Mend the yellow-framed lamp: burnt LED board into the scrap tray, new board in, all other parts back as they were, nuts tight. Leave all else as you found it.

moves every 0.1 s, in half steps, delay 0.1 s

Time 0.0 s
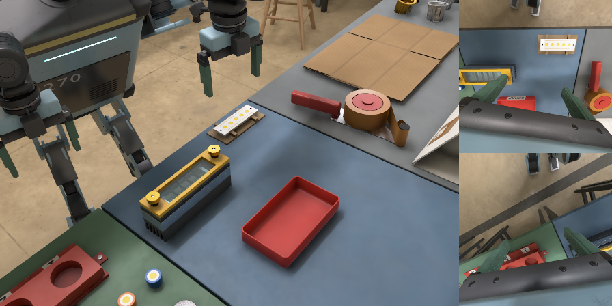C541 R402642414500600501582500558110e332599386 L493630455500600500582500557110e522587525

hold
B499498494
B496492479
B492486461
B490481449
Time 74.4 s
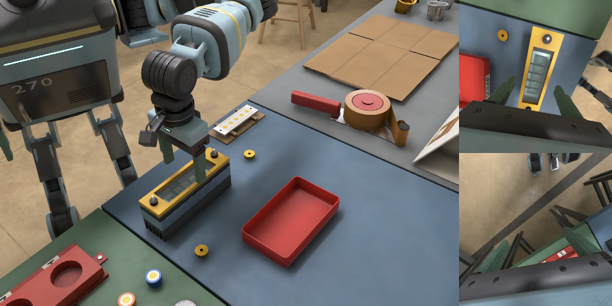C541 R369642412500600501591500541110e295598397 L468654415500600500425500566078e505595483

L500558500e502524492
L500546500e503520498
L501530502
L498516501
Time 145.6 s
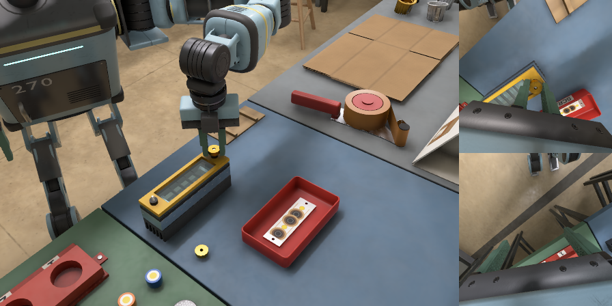C541 R369642412500600501591500541110e295598397 L482656431500600500600500500023e515607500

L500500500500502500511
hold
hold
hold
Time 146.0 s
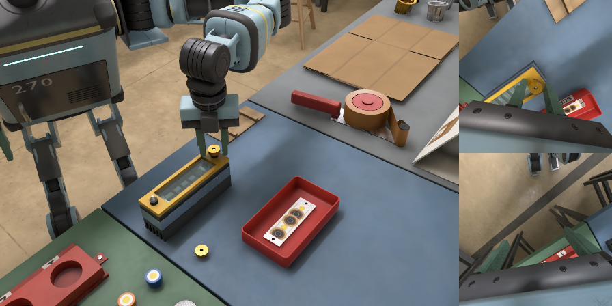C541 R369642412500600501591500541110e295598397 L482656431500600500600500499034e515607500

L500494500
L500482500
L500470493500490500500
L497462481500470500500
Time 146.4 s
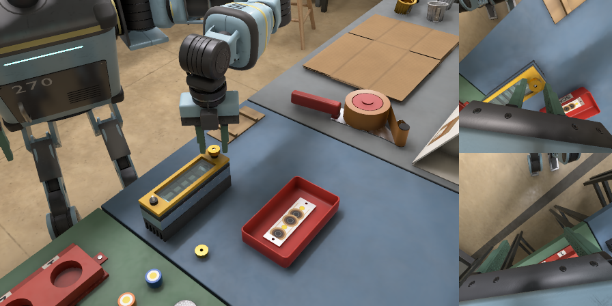C541 R369642412500600501591500541110e295598397 L482653430500600500600500500034e515607500

L495476457500454500500
L492502428500444500500e473490439
L489522409500438500511e463498421
L486528401500438500500e456502417
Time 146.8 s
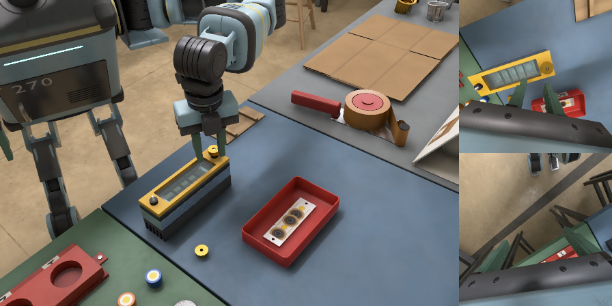C541 R369642412500600501591500541110e295598397 L480651418500600500593500536035e511604491

L486530401500438500500
L489528401499436498500
L490528410499436498500
L490530425499436498500
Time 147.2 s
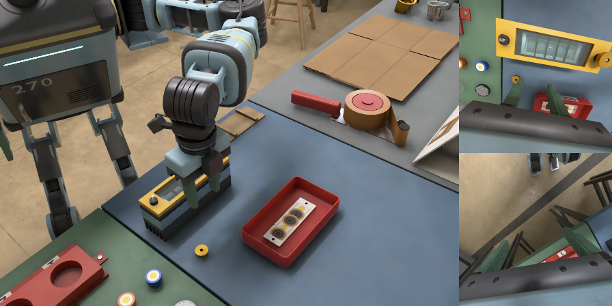C541 R369642412500600501591500541110e295598397 L478656399499600501570500571045e500605473

L493540440499440498500
L495554453499450498500
L499556470499462498500
L500544486498474501500
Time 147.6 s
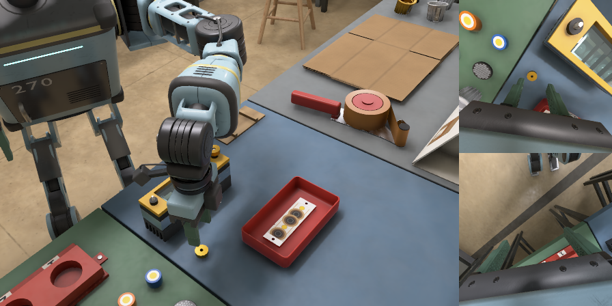C541 R369642412500600501591500541110e295598397 L476665386500600501533499595045e489610461

L499526496498486501500
L500510500499494498500
hold
hold
